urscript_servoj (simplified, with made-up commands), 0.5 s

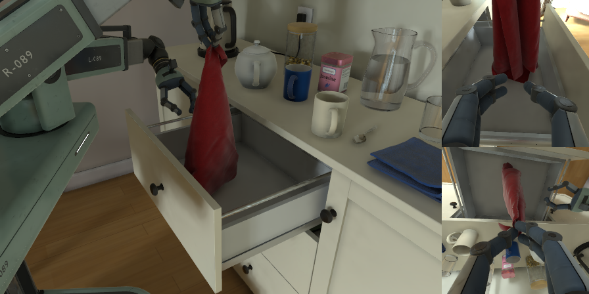R joints -47 116 171 2 -100 -79, 452 278 1041, 16 23 -96, -61 79 9, 0, tips 0 -4 146, 12 7 148, -12 11 146. L joints 64 81 64 47 -110 -32, 365 429 805, 42 -70 -58, -88 -48 -6, 25, tips 0 22 145, 12 -21 147, -12 -21 147. Torso joints 511. Camera 436 -549 1225, 3 87 -50, 100 -4 0
right: servoj([-0.8208, 2.0164, 0.171, 0.0436, -1.7369, -1.3845])
right: rq_move(255)
right: set_thumb([0.000, -0.004, 0.146])
right: set_index([0.012, 0.007, 0.148])
right: set_middle([-0.012, 0.011, 0.146])
left: servoj([1.1104, 1.4172, 0.064, 0.8204, -1.9229, -0.5532])
left: rq_move(204)
left: set_thumb([0.000, 0.022, 0.145])
left: set_index([0.012, -0.021, 0.147])
left: set_middle([-0.012, -0.021, 0.147])
set_torso([0.511])

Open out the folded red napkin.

right: servoj([-0.8238, 2.0395, 0.181, 0.0188, -1.7440, -1.7064])
right: set_thumb([0.000, 0.002, 0.144])
right: set_index([0.012, 0.001, 0.145])
right: set_middle([-0.012, 0.009, 0.146])
left: servoj([1.0700, 1.3636, 0.073, 0.8046, -1.9230, -0.5839])
left: rq_move(203)
